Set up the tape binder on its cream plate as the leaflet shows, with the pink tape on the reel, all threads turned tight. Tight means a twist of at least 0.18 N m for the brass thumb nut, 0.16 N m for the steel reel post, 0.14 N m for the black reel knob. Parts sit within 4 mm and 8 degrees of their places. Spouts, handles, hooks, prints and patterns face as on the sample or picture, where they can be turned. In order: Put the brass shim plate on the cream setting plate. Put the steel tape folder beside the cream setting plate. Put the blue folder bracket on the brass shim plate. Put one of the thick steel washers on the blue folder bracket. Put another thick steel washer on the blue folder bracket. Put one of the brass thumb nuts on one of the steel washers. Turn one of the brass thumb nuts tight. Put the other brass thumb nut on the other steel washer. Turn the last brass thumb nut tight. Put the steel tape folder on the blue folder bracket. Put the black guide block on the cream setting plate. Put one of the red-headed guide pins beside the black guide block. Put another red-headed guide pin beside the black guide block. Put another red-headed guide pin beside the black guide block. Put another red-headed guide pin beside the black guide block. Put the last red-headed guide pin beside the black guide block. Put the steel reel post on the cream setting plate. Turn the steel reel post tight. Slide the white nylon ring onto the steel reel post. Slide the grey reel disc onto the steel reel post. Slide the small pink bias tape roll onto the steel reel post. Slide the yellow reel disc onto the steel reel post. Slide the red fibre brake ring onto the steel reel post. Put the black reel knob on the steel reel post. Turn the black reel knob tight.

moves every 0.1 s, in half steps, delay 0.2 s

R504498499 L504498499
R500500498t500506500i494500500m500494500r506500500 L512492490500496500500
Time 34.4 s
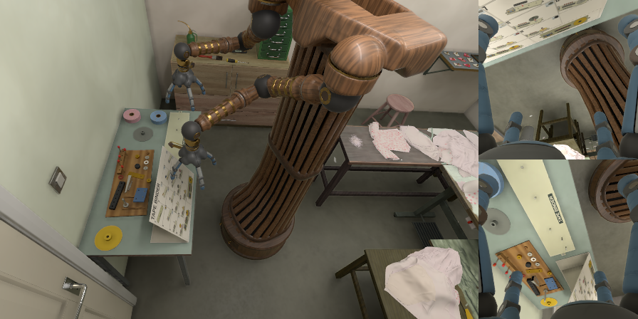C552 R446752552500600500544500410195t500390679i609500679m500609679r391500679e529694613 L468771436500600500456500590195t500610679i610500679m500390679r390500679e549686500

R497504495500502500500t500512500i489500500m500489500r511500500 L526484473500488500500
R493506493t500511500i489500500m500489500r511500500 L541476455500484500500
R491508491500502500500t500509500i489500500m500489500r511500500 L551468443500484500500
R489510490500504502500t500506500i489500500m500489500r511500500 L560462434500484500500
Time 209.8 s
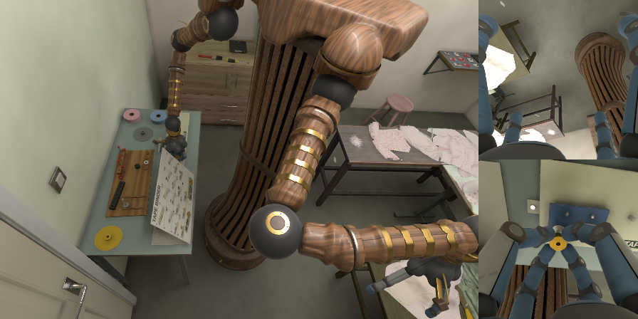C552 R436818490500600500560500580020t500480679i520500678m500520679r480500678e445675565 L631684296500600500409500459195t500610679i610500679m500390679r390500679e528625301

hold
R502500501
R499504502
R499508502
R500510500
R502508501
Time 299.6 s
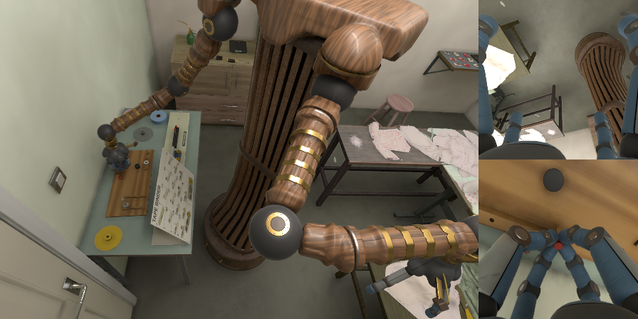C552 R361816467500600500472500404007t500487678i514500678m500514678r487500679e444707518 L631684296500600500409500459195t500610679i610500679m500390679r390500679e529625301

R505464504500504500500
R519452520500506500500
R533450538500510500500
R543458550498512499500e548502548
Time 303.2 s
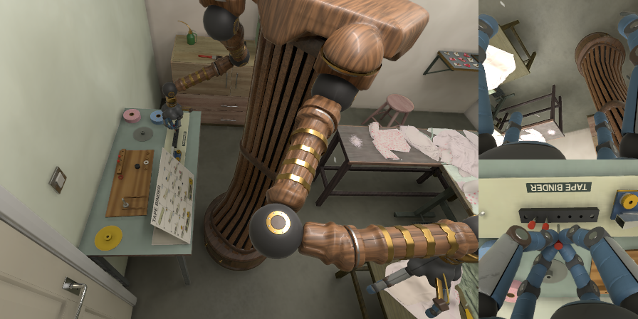C552 R425802539497600501430499428007t500487678i514500678m500514678r487500679e518688565 L631684296500600500409500459195t500610679i610500679m500390679r390500679e528625301

R500510500
R501510503
R503510504
R502510501
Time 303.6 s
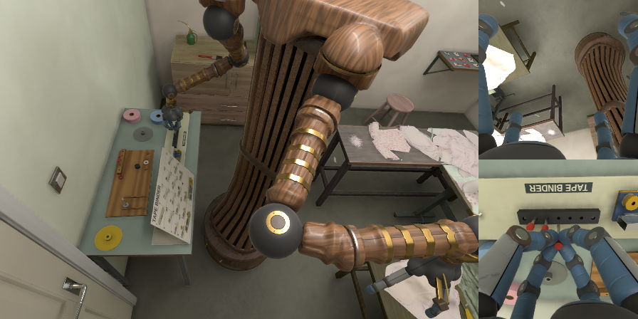C552 R425804539497600501430499428007t500487678i514500678m500514678r487500679e517689564 L631684296500600500409500459195t500610679i610500679m500390679r390500679e528625301

R502510501i483499490m501484491r518501489
R501510503
R501510503
R501510503
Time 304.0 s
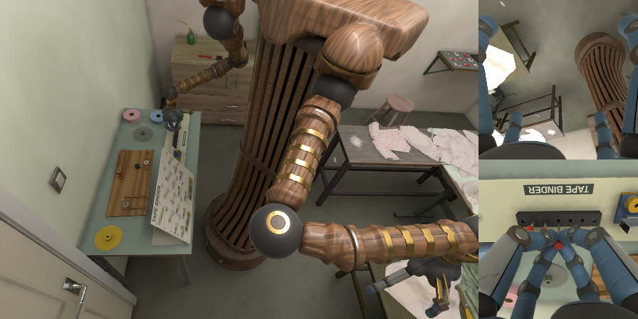C552 R425807539497600501430499428007t500487678i514500678m500514678r487500679e517690563 L631684296500600500409500459195t500610679i610500679m500390679r390500679e528625301

R501510503
R502510501
R500510500
R500510500
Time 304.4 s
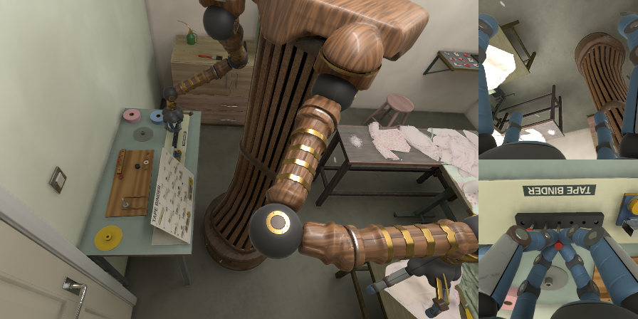C552 R425809539497600501430499428007t500487678i514500678m500514678r487500679e516691563 L631684296500600500409500459195t500610679i610500679m500390679r390500679e528625301

R501510503
R501510503
R501512503
R501500503
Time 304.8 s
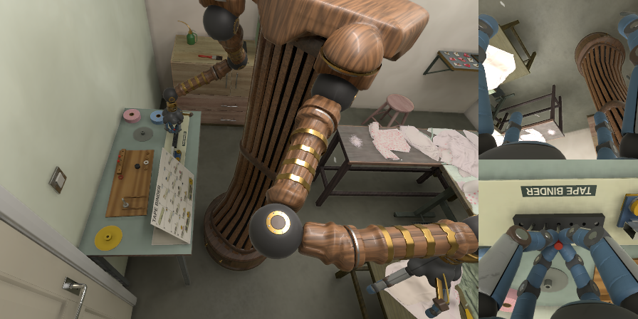C552 R425811539497600501431499428007t500487678i514500678m500514678r487500679e516692562 L631684296500600500409500459195t500610679i610500679m500390679r390500679e528625301

hold
hold
hold
hold
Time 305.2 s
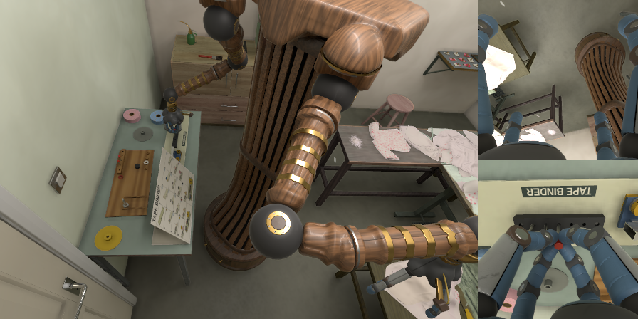C552 R425811539497600501430499428007t500487678i514500678m500514678r487500678e516692562 L631684296500600500409500459195t500610679i610500679m500390679r390500679e528625301

hold
R502500501
R502504501
R502508501
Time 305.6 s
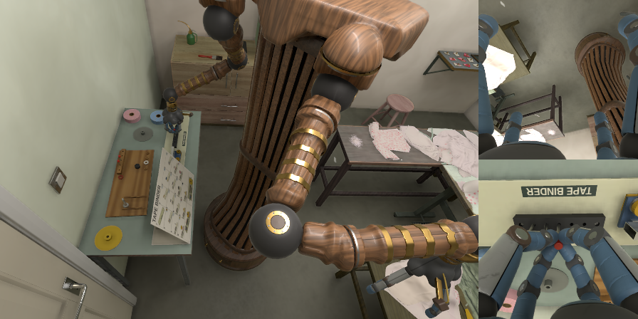C552 R425811539497600501430499428007t500487678i514500678m500514678r487500678e516692562 L631684296500600500409500459195t500610679i610500679m500390679r390500679e528625301

R501510503
R501510503
R501510503
R501510503
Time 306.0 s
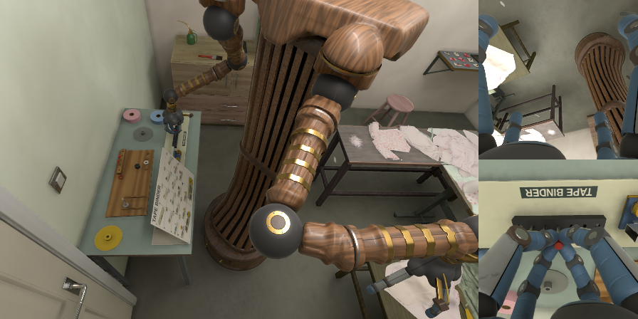C552 R425813539497600501430499428007t500487678i514500678m500514678r487500678e515692561 L631684296500600500409500459195t500610679i610500679m500390679r390500679e528625301

hold
hold
hold
hold
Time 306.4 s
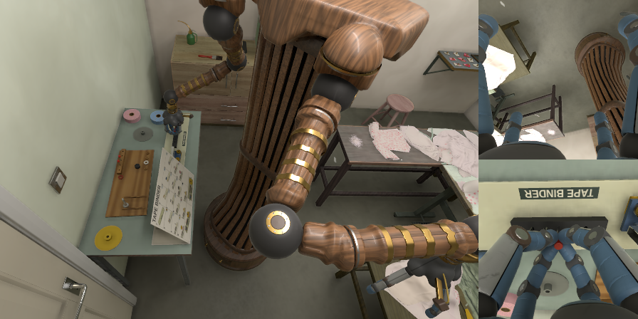C552 R425814539497600501430499428007t500487678i514500678m500514678r487500678e515693561 L631684296500600500409500459195t500610679i610500679m500390679r390500679e528625301

hold
hold
hold
hold
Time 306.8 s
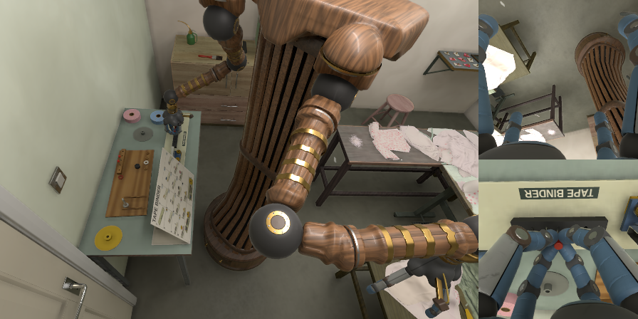C552 R425814539497600501430499428007t500487678i514500678m500514678r487500678e515693561 L631684296500600500409500459195t500610679i610500679m500390679r390500679e528625301

hold
hold
hold
hold
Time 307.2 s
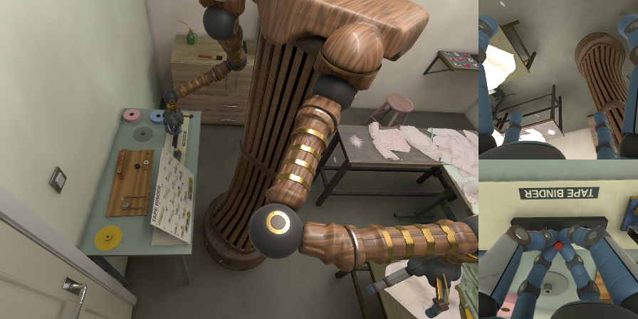C552 R425814539497600501430499428007t500487678i514500678m500514678r487500678e515693561 L631684296500600500409500459195t500610679i610500679m500390679r390500679e528625301

hold
Rt500509495m500484490
hold
hold
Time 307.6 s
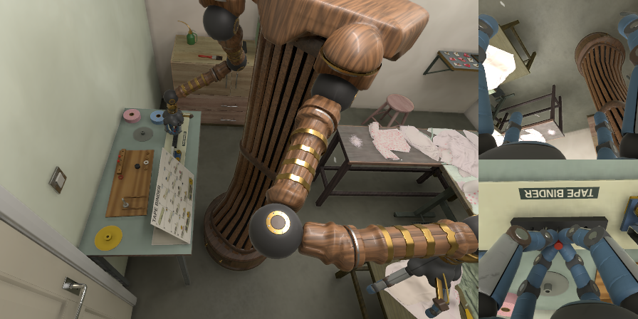C552 R425814539497600501430499428007t500487678i514500678m500514678r487500678e515693561 L631684296500600500409500459195t500610679i610500679m500390679r390500679e528625301

hold
hold
hold
hold
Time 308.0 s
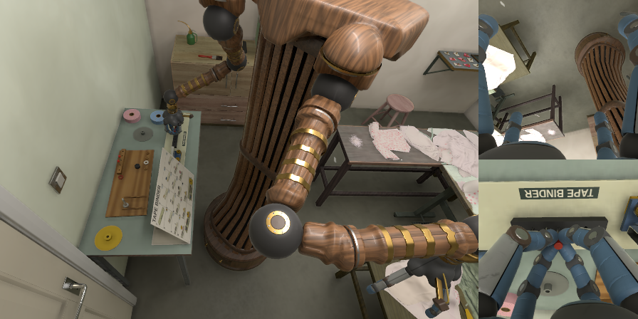C552 R425814539497600501430499428007t500487678i514500678m500513678r487500678e515693561 L631684296500600500409500459195t500610679i610500679m500390679r390500679e528625301

hold
hold
hold
hold
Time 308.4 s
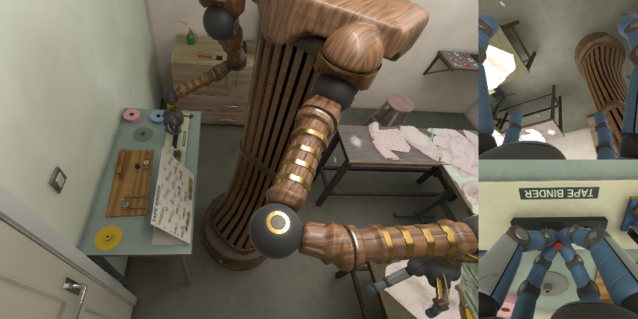C552 R425814539497600501430499428007t500487678i514500678m500513678r487500678e515693561 L631684296500600500409500459195t500610679i610500679m500390679r390500679e528625301

hold
hold
hold
hold
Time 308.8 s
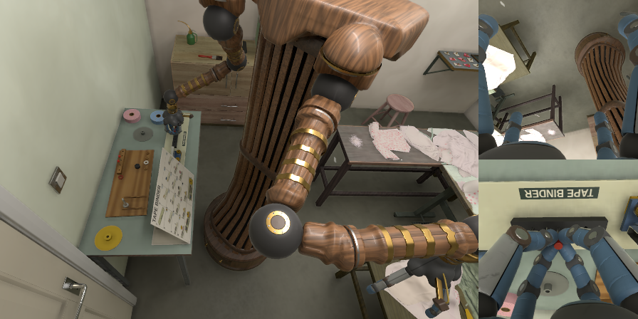C552 R425814539497600501430499428007t500487678i514500678m500513678r487500678e515693561 L631684296500600500409500459195t500610679i610500679m500390679r390500679e528625301

hold
hold
hold
Ri482501489r517500489
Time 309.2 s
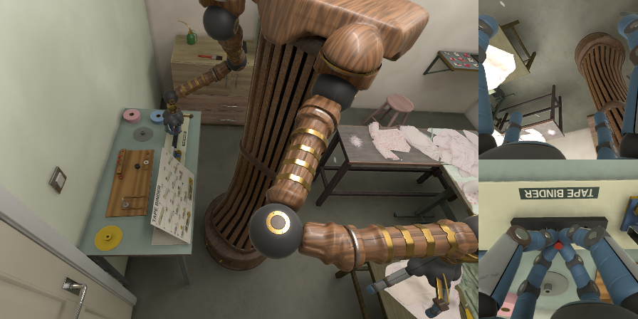C552 R425814539497600501430499428007t500487678i514500678m500513678r487500678e515693561 L631684296500600500409500459195t500610679i610500679m500390679r390500679e528625301

hold
hold
R501498503t501508496i486500492m500487493r514500492
Rt500503498i495500497m500495497r506500497
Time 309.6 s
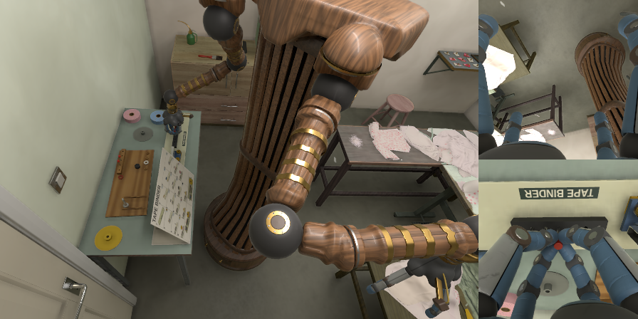C552 R425814539497600501430499428007t500487678i513500678m500513678r487500678e515693561 L631684296500600500409500459195t500610679i610500679m500390679r390500679e528625301

R501498503t500499500i501500500m500501500r499500500
R501496503t500499500i501500500m500501500r499500500
Rt500498500i502500500m500502500r498500500
R502494501t500498499m500502499r498500499
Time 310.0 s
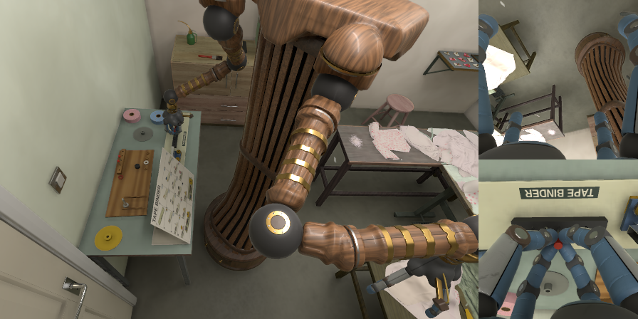C552 R425814539497600501431499428010t500485678i515500679m500515678r485500679e515693561 L631684296500600500409500459195t500610679i610500679m500390679r390500679e528625301

R502478501t500498499i502500499m500502499r498500499
R498458499t500498500i502500500m500502500r498500500
R479444483t500498501i503500500m500503501r496500500
R459442465498498499500t500498501i503500501
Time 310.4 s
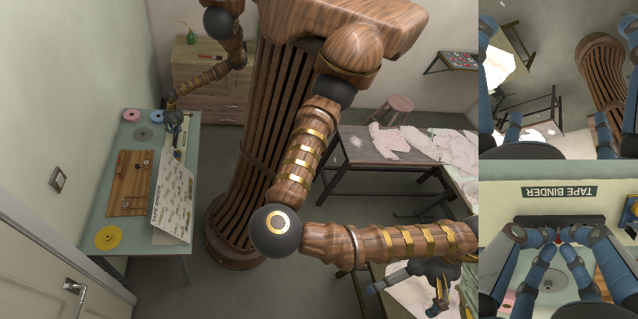C552 R425810539497600501430499428014t500483678i517500678m500517677r483500678e516692562 L631684296500600500409500459195t500610679i610500679m500390679r390500679e528625301

R440456449t500498501
R429472439500498500500m500502501r499500501
R425482435500498500500i501500500
R424486437500498500500
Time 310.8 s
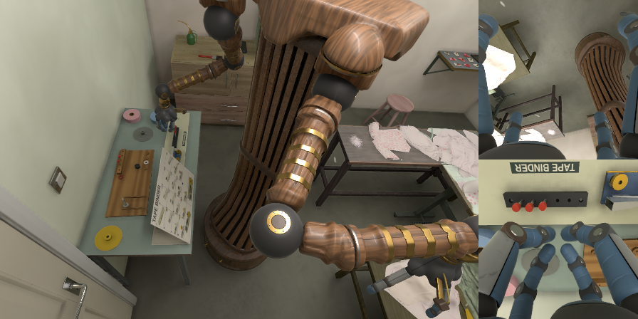C552 R415799531497600500431498427019t500481679i519500679m500519678r480500678e511693562 L631684296500600500409500459195t500610679i610500679m500390679r390500679e528625301

R427490436500498500500e423530467
R429492436500498500500
R427490436500498500500
R427490436
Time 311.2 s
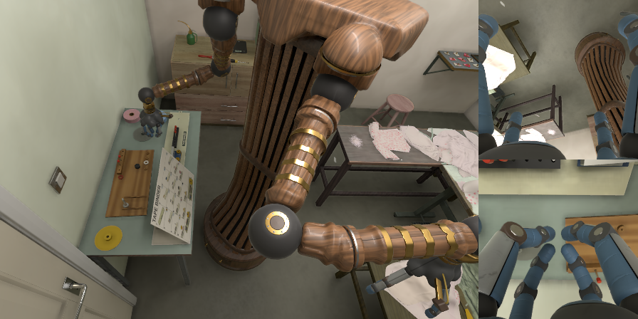C552 R400797518498600500432499427020t500480679i520500679m500520679r480500679e495700555 L631684296500600500409500459195t500610679i610500679m500390679r390500679e528625301

R425492435499498502500
R427492436
R429492439501498503500
R432492443501498503500e428508452
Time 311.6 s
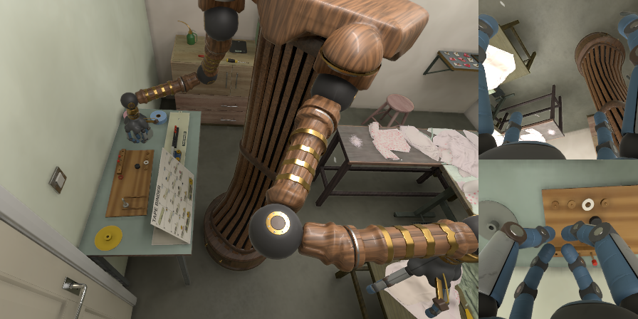C552 R383795503499600500433499426020t500480679i520500679m500520679r480500679e477706545 L631684296500600500409500459195t500610679i610500679m500390679r390500679e528625301

R437492447499498502500e430502457
R439494448499498502500
R438496450
R441502452499498502500
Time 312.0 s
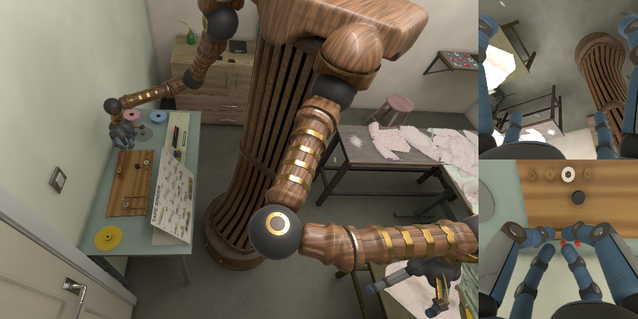C552 R366794488500600500434500425020t500480679i520500679m500520679r480500679e461707535 L631684296500600500409500459195t500610679i610500679m500390679r390500679e529625301

R451510459499498502500
R466516474
R482518487
R492508498
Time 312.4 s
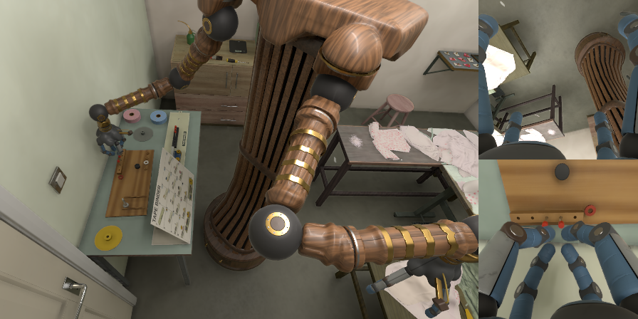C552 R354795477501600500435501424020t500480679i520500679m500520679r480500679e445703528 L631684296500600500409500459195t500610679i610500679m500390679r390500679e529625301

R501500503499498502500
hold
R501498503
hold
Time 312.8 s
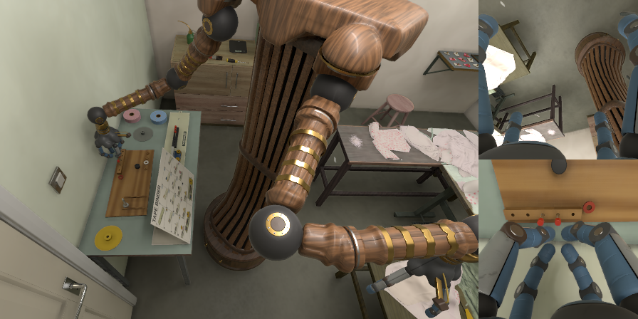C552 R353797476500600500436500423020t500480679i520500679m500520679r480500679e442703526 L631684296500600500409500459195t500610679i610500679m500390679r390500679e529625301

R500500500
R502514501
R501534503
R501550503
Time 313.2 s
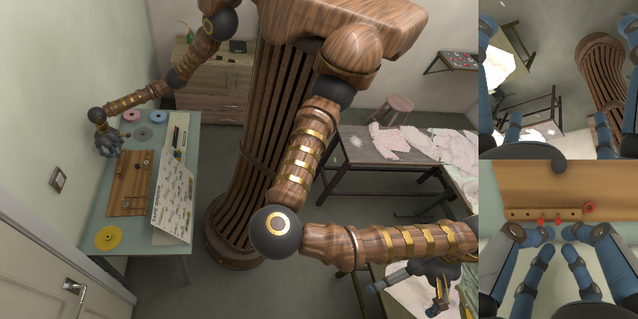C552 R353798476500600500436500423020t500480679i520500679m500520679r480500679e442703526 L631684296500600500409500459195t500610679i610500679m500390679r390500679e529625301

R501558503
R502554501
R502544501
R502528501
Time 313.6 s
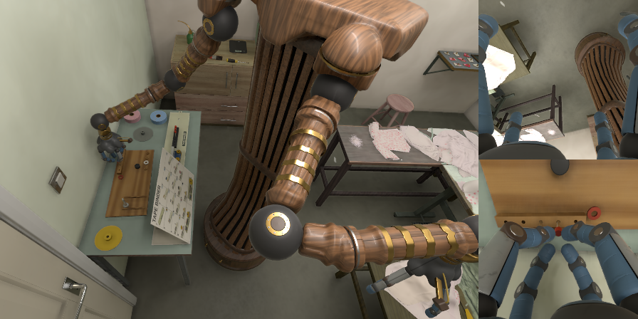C552 R352810477500600500436500423020t500480679i520500679m500520679r480500679e440703523 L631684296500600500409500459195t500610679i610500679m500390679r390500679e529625301

R502516501
hold
R502500501
hold
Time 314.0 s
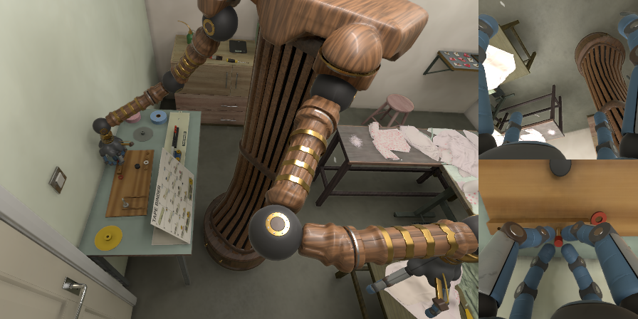C552 R352816477500600500436500423020t500480679i520500679m500520679r480500679e438703520 L631684296500600500409500459195t500610679i610500679m500390679r390500679e529625301

Rt500505500i496500500m500495500r505500500
Ri495500500r506500500
Rt500505500m500494500
Rt500505500i495500500m500494500r506500500
Rt500505500i495500500m500494500r506500500
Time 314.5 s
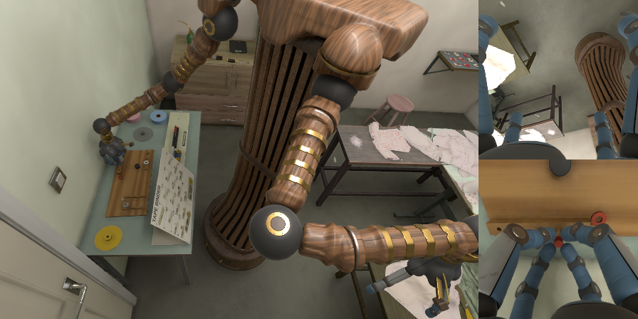C552 R352816477500600500436500423014t500484679i518500679m500517679r483500680e438703520 L631684296500600500409500459195t500610679i610500679m500390679r390500679e529625301

Rt500502499i498500499m500497498r503500498
Rt500506496i491500495m500490494r509500494
Rt500510493i485500490m500483489r515500490
Rt500513492i482500489m500480488r518500489
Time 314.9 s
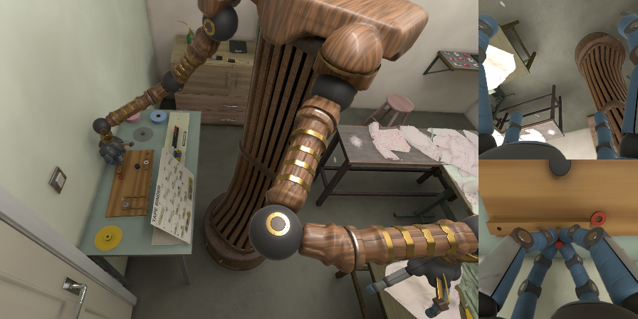C552 R352816477500600500436500423009t500486680i515500680m500515681r486500681e438703520 L631684296500600500409500459195t500610679i610500679m500390679r390500679e529625301

Rm500481488
hold
hold
hold
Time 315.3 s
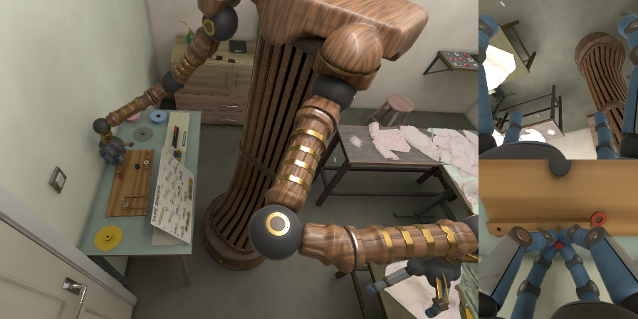C552 R352816477500600500436500423007t500487679i514500679m500514679r487500679e438703520 L631684296500600500409500459195t500610679i610500679m500390679r390500679e529625301

hold
hold
hold
R504478502e504502500
R504458502e511502510
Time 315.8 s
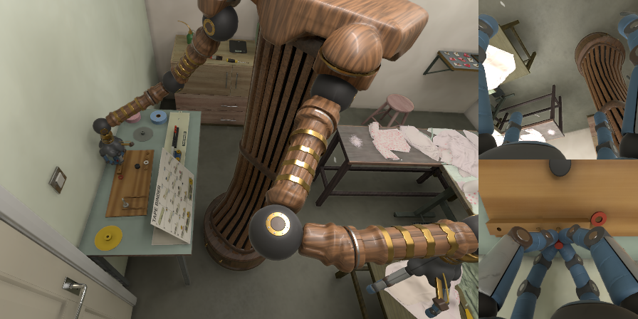C552 R352816477500600500436500423007t500487679i514500679m500514679r487500679e438703520 L631684296500600500409500459195t500610679i610500679m500390679r390500679e529625301

R510444507e516502521
R522436515e529506527
R541446531501502498500e554518522
R556462545e570524521
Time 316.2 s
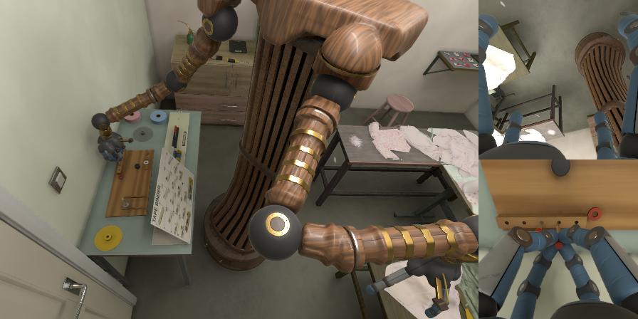C552 R353806477499600500436499423007t500487679i514500679m500514679r487500679e442704523 L631684296500600500409500459195t500610679i610500679m500390679r390500679e529625301

R563474548500502500500e573522524
R563482548e560506542
R564488551501502498500e542484565
R570492558e536466586
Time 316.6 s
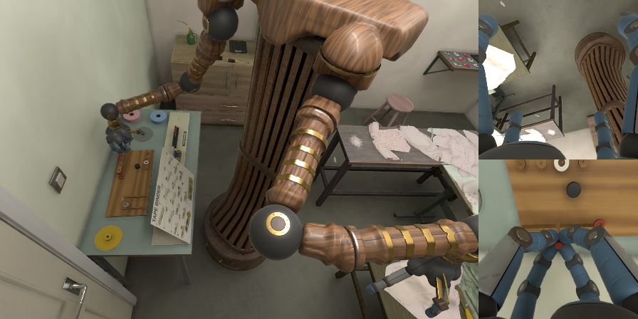C552 R363799485499600500435499424007t500487679i514500679m500514679r487500679e458709529 L631684296500600500409500459195t500610679i610500679m500390679r390500679e529625301

R578496564e550468580
R583498567499502497500e567478564
R586496566
R588494567499502497500
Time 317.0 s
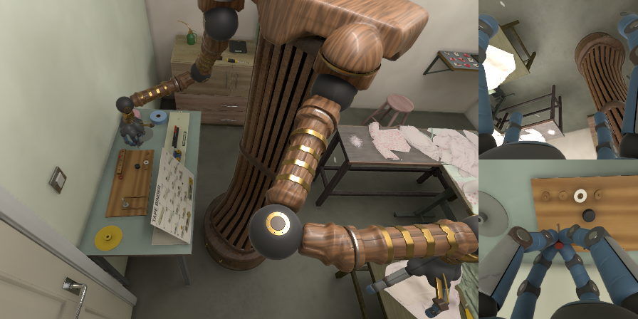C552 R381796499498600500434499425007t500487679i514500679m500514679r487500679e470704545 L631684296500600500409500459195t500610679i610500679m500390679r390500679e529625301

R588494567
R585496568502502496500
R583496567
R585498568499502497500
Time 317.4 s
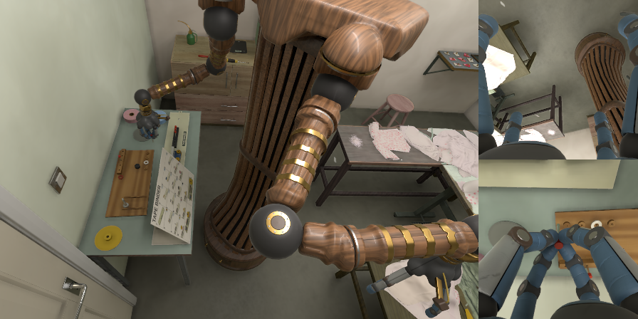C552 R399795513498600500433499426007t500487679i514500679m500514679r487500679e488699557 L631684296500600500409500459195t500610679i610500679m500390679r390500679e528625301

R585500568
R574506558499502497500e569472518
R560512547e557482506
R542518533501502498500e535490501
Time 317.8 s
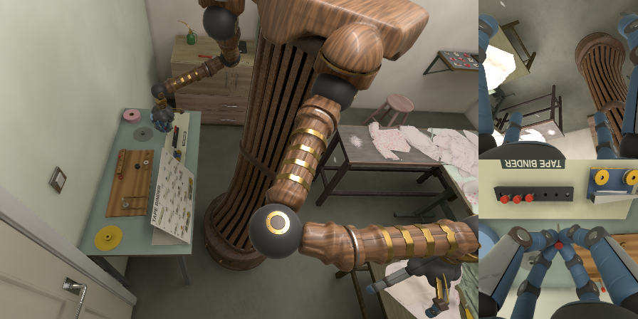C552 R417795527499600500432499427007t500487679i514500679m500514679r487500679e506691565 L631684296500600500409500459195t500610679i610500679m500390679r390500679e528625301

R524520520
R509516509
R502506505498502499500i483501489m501482489
R501500503
